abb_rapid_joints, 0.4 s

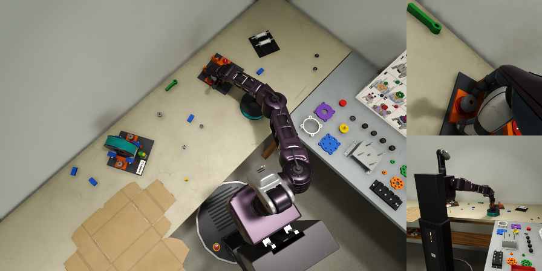R joints 70 27 -84 46 70 -39 14, 682 -191 37, 0 0 -100, 98 18 0, 27, tips 13 12 104, 13 66 105, 5 37 62, -8 34 55, -18 33 50. Torso joints 691. Base. Camera 93 168 1305, 26 -13 -96, -48 -87 -1
MoveAbsJ [70.1,27.1,-84.0,46.3,70.2,-39.1,14.2], vmax, fine, tool0;
g_MoveTo 26.5;
Set_thumb [12.9,12.4,104.4];
Set_index [12.6,66.2,105.3];
Set_middle [5.5,36.8,62.1];
Set_ring [-8.1,34.0,55.1];
Set_little [-17.7,32.9,49.7];
Set_torso [691.2];
Set_base [0.0,0.0,0.0];

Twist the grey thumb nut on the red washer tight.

MoveAbsJ [70.2,25.7,-83.5,43.6,71.5,-39.0,12.0], vmax, fine, tool0;
g_MoveTo 13.0;
Set_thumb [13.0,24.0,103.4];
Set_index [13.6,54.6,104.4];
Set_middle [5.5,36.9,60.1];
Set_ring [-8.1,34.0,54.1];
Set_little [-17.7,32.9,48.7];
Set_base [0.0,0.1,0.0];
